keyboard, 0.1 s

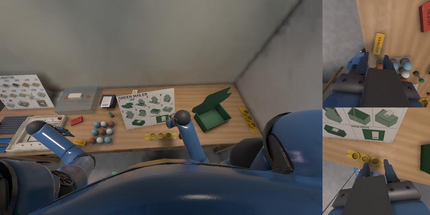R 68 664 287, -14 95 28, 89 0 45, 44. L -632 745 201, 0 100 0, 21 0 98, 44. Base. Camera 868, 0 85 53, 100 0 0

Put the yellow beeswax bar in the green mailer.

B 1 5 0.0
